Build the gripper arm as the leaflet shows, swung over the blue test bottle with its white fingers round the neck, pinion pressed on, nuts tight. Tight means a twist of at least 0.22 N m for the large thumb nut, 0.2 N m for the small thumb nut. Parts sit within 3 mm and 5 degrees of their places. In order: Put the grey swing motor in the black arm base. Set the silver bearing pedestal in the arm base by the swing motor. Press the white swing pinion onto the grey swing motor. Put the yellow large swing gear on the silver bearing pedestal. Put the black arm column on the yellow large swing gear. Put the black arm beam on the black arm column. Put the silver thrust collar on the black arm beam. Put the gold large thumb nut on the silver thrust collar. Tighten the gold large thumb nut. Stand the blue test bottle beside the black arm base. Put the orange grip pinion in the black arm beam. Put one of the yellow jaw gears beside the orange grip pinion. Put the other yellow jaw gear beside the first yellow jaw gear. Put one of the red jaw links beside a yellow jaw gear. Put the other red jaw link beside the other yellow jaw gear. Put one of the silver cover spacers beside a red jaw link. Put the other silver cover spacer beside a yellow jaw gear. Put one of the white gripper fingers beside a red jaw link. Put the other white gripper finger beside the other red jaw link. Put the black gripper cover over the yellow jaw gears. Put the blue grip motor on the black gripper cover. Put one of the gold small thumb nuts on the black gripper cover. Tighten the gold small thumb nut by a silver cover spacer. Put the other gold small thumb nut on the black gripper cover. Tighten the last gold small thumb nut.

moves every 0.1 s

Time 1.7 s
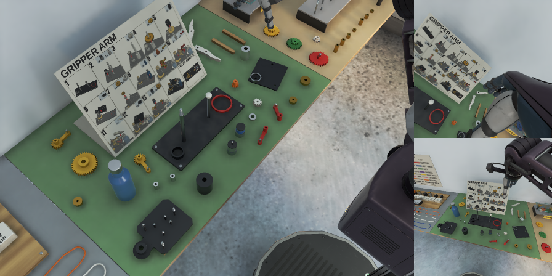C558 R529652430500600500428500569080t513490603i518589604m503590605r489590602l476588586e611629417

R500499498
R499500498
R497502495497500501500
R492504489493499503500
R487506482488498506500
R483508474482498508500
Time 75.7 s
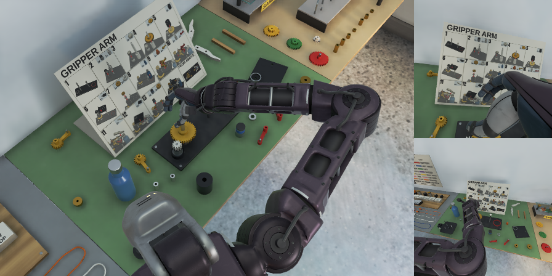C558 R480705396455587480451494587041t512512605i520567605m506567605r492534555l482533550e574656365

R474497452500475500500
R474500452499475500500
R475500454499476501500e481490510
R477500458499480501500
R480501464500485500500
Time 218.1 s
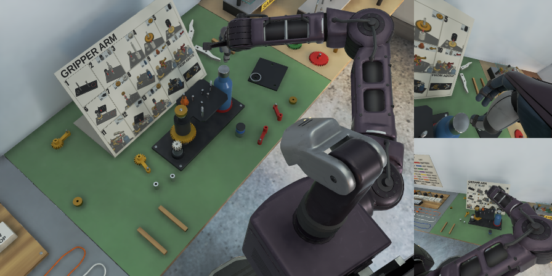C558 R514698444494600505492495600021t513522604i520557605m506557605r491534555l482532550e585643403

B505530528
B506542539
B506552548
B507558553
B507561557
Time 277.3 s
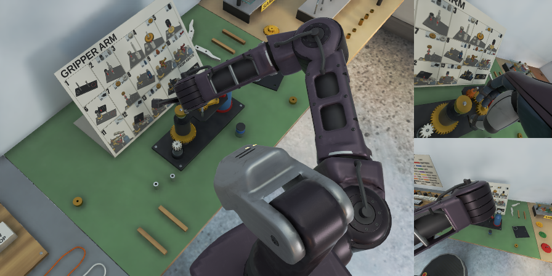C558 R489701402496600502490498600021t513522605i520556605m505556606r492534555l482533550e554629381

R483500458499471498500e498493499
R483502457499471498500e495496499
R483510459500472499500
R485520463500472499500
R489532473500475499500
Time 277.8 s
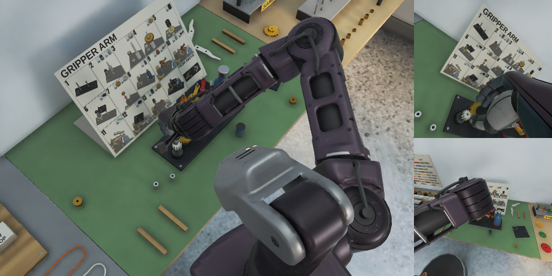C558 R480706380499600500441499581021t513522605i520556605m505556606r492534555l482533550e551630381

R493540484500479499500e494525502
R497545492500486500500
R499546497499492500500e503542500
R500543499e503542498
R501538500e499531497
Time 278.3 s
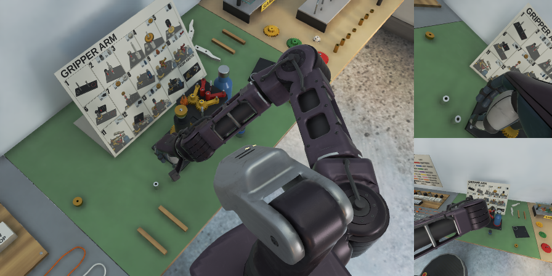C558 R478729376501600499424501565021t513522605i520556605m505556606r492534555l482533550e550648381

R500530500501500501500
R500522499
R500512499
R500504499
hold
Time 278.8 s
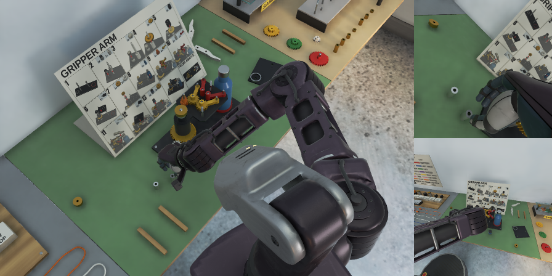C558 R478739376500600500424500565021t513522605i520556605m505556606r492534555l482533550e549656380

hold
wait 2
R500508499
R499516499
R499519499
R500517499
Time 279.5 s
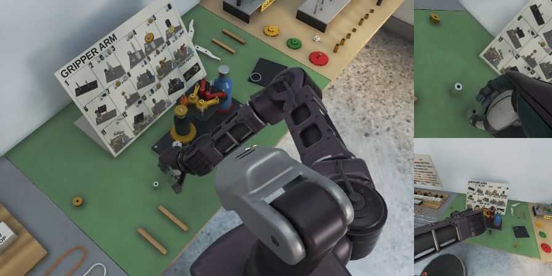C558 R478744376500600500424500565021t513522605i520556605m505556606r492534555l482533550e548660378

R500513499e495508497
R500509499
R499504499
hold
R500500499
hold
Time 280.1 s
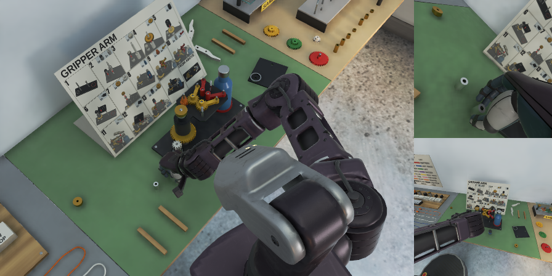C558 R478749376500600500424500565021t513522605i520556605m505556606r492534555l482533550e547663377

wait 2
Rt500505500i500496500m500494500
hold
Rt500505500i500495500m500494500
Rm500499500
Rt500505499m500497499
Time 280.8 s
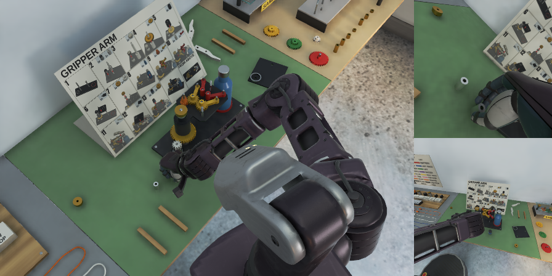C558 R478749376500600500424500565010t513527605i520551605m505550606r492534555l482533550e547663377

Rt501510497i499496499m500495498r500500498l501500498
Rt500507498i500498499
Rt500504499r500500498
Rt500504498i500498499r500500498l500500498
Rt500506498i499497499r500500498
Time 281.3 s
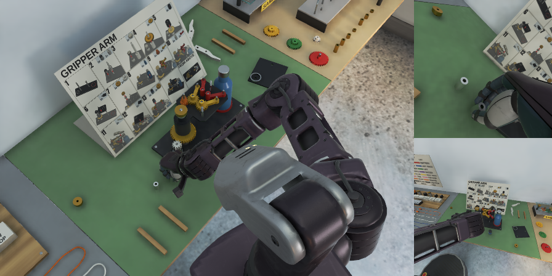C558 R478749376500600500424500565007t513529604i520550605m505549605r492534553l482533547e547663377

Rt500507498m500496498r500500498l500500498
R500492499m500495498r500500498l501501498
R499480499r500500498
R499467499r500500498l500501498
R500458499r500500498e506466508
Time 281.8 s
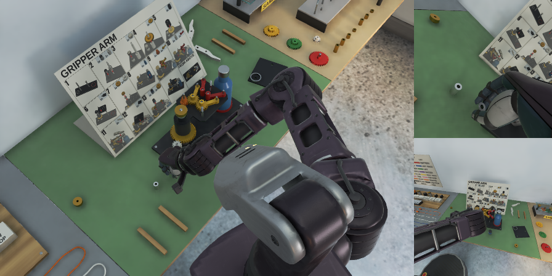C558 R478741376499600500424499565006t513530604i519550605m506548605r492534550l482534544e548658379

R504452501t499508497r500501498
R511449503500499499500t499509497i500496499m499495498l500501499
R522455507500497499500t500510497
R535467512500497499500m499494497r500501499
R543478517499497500500e559491494
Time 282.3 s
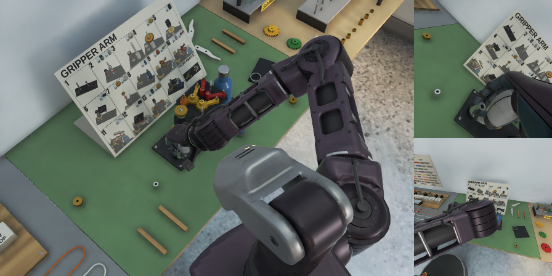C558 R488718380500600501422500563005t513531604i520549605m505548605r492535548l482535543e562639381

R545484524499496500500
R542487531500496500500e552495486
R534487537501496499500e540496486
R526487543500496499500t499508497e528494489
R518487548500496499500e513494494
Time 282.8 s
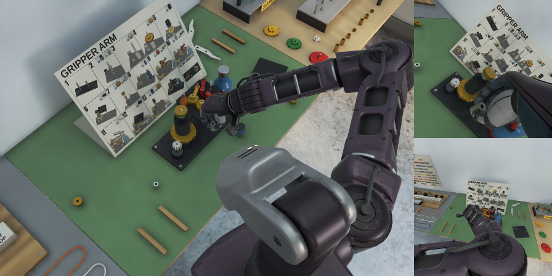C558 R508711397500600500418500557005t513531604i520549605m505548605r492536547l482535543e587637375

R508487551501496499500m500495498e500498500
R499488550501496500500e488500505
R492489547501497500500t500509497m500494498e478501509
R489491541501498500500m500494497
R490493532500498500500
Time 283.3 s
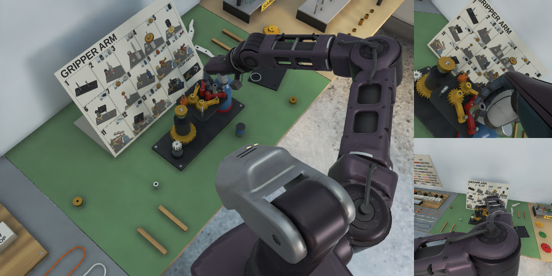C558 R508705423500600500415500552005t513530604i520549605m505548605r492536547l482535543e580637377

R492494524
R495496514
R497498506
hold
R499499498501500500500
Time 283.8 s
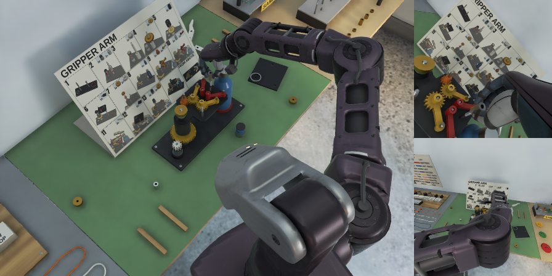C558 R506703431500600500414500551005t513530604i520549605m505548605r492536547l482535543e574639379

hold
hold
R501500498503500502500
R502501498504500503500
R501502497503500503500
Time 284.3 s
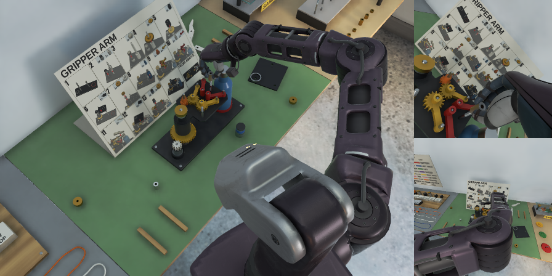C558 R506703431498600504414496551005t513530604i520549605m505548605r492536547l482535543e576639379

R500503498
hold
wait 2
R500499498
hold
hold
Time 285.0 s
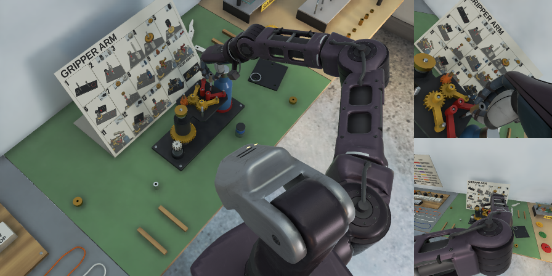C558 R506705431497600505414495551005t513530604i520549605m505548605r492536547l482535543e577640378

R500500498
R500501498
R499502499
R499502499
hold
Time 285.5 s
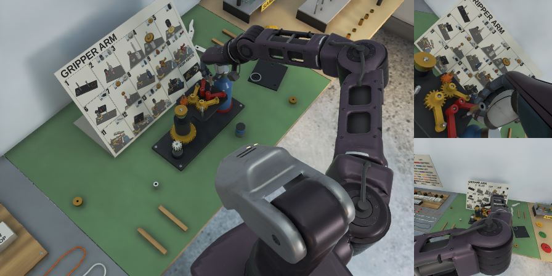C558 R506706431497600505414495551005t513530604i520549605m505548605r492536547l482535543e576640378

R500501498
R500502498
hold
hold
hold
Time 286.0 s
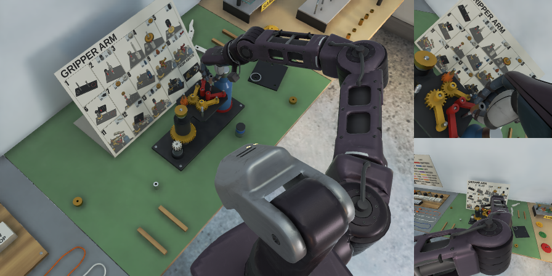C558 R506706431497600505414495551005t513530604i520549605m505548605r492536547l482535543e576641378

R500504498
R500509499499500500500
R500514499
R500515498499500500500
R500514498499500500500
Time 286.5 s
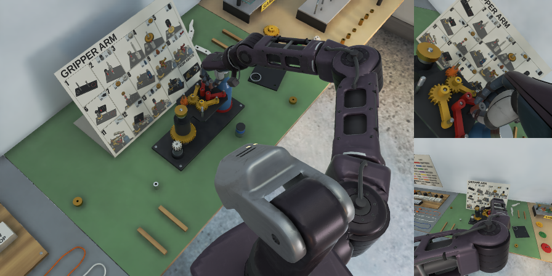C558 R506712431497600503414495551005t513530604i520549605m505548605r492536547l482535543e575644379

R499512498e495505501
R499509498499500500500
R500506498
R500503498
R500501498i499495498m500493497
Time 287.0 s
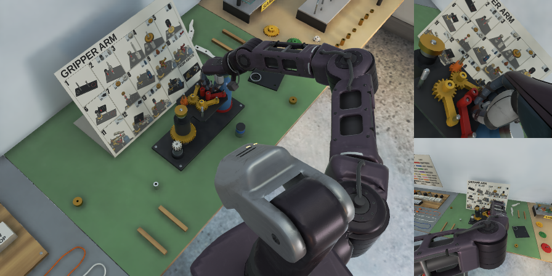C558 R506717431496600502414496551005t513530604i520549605m505548605r492536547l482535543e573646379

hold
hold
Rt500507498i499497499m500495498
Rt500502500i500499500m500498500
Rt500499500i500501500m500501500
Rt500497500i500503500m500503500
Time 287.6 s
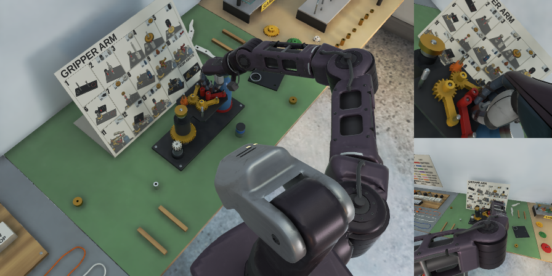C558 R506717431496600502414496551008t513529604i520550605m506550606r492536547l482535543e573646379

Rt500495500i500505500m500505500
Rt500494500i500507500m500507499r500500501l500498502
Ri500504500r500498505l500499502
Rm500502499r500499504l500498505
Rl500500503
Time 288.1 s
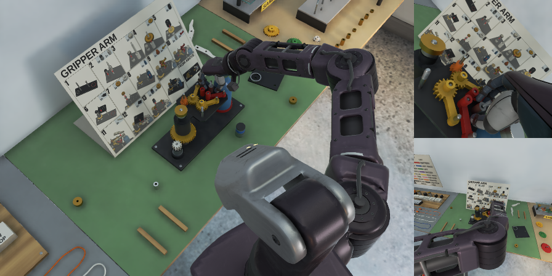C558 R506717431497600502414496551020t513523604i520556605m506557605r492534551l482533546e573646379

Ri500500501m500499501r500500502l500500502
Rl500500501
Rr500500502l500500501
Rl500500501
R499497499r500500502l500500501
R499487499l501499502
R500475498
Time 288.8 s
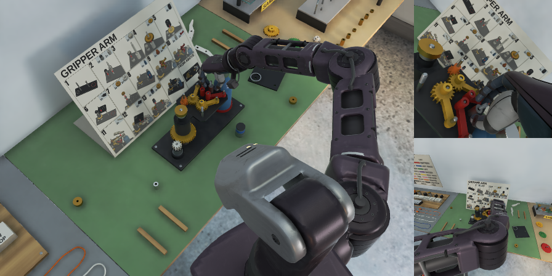C558 R506713431497600502414496551020t513523604i520556606m506556606r492534555l482533549e574645379

R500467498r500500501
R499465498
R499470498
R500477499e503488499
R500486499
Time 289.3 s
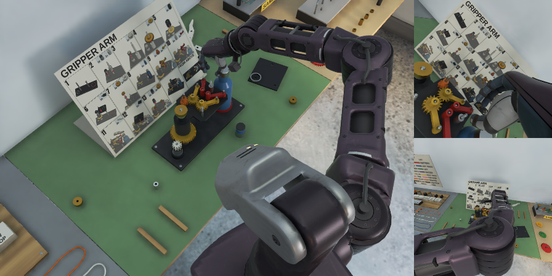C558 R506698431496600502414496551020t513523604i520556606m506556606r492534555l482532550e577637378

hold
hold
hold
B500499501
B499495505
B498490511
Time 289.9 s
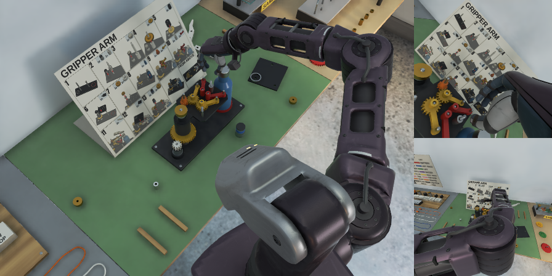C558 R505698431497600502413496550020t513523604i520556606m506556606r492534555l482532550e577637379

B497484518
B497479524
B496474530
B495469534
B495464540
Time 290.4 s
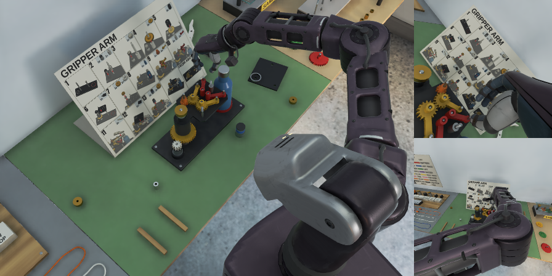C558 R501698433496600501409496541020t513523604i520556606m506556606r492534555l482532550e578637387

B495459545
B494455550
B493451554
B494448558
B494445561
